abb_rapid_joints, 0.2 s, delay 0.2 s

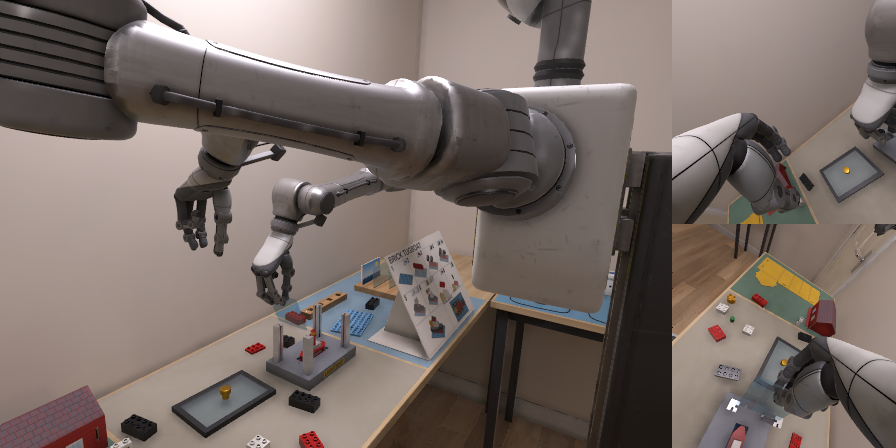R joints 72 34 -79 106 73 -64 9, 562 22 1023, -6 -30 -95, 19 93 -30, 0, tips 18 48 133, 25 62 135, 6 66 135, -11 41 63. L joints 74 81 -64 123 -111 68 -121, 543 242 1198, 0 0 -100, -100 10 0, 47, tips 13 -19 134, 26 -82 136, 7 -83 136, -11 -43 71. Torso joints 873. Base. Camera -22 701 1387, 54 -82 -21, -83 -55 2
T_ROB_R: MoveAbsJ [72.5,34.0,-78.8,106.3,73.4,-63.8,8.9], vmax, fine, tool0;
T_ROB_R: g_MoveTo 0.0;
T_ROB_R: Set_thumb [18.2,48.0,132.7];
T_ROB_R: Set_index [25.0,61.6,135.0];
T_ROB_R: Set_middle [5.8,65.7,135.2];
T_ROB_R: Set_ring [-10.8,40.8,63.3];
T_ROB_L: MoveAbsJ [74.2,80.9,-63.5,122.9,-111.3,68.2,-120.6], vmax, fine, tool0;
T_ROB_L: g_MoveTo 47.2;
T_ROB_L: Set_thumb [13.4,-19.4,134.4];
T_ROB_L: Set_index [25.7,-82.4,135.7];
T_ROB_L: Set_middle [6.9,-83.2,135.5];
T_ROB_L: Set_ring [-10.9,-43.2,70.9];
Set_torso [873.3];
Set_base [0.0,0.0,0.0];

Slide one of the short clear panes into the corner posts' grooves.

T_ROB_R: MoveAbsJ [71.4,34.3,-79.1,106.4,72.2,-62.9,8.7], vmax, fine, tool0;
T_ROB_R: Set_thumb [19.9,58.0,128.9];
T_ROB_R: Set_index [23.8,55.1,132.7];
T_ROB_R: Set_middle [5.6,64.0,133.7];
T_ROB_R: Set_ring [-10.9,41.2,63.6];
T_ROB_L: Set_thumb [13.3,-19.5,134.4];
T_ROB_L: Set_middle [6.9,-83.8,135.6];
T_ROB_L: Set_ring [-10.8,-43.2,71.0];
Set_base [0.0,0.1,0.0];
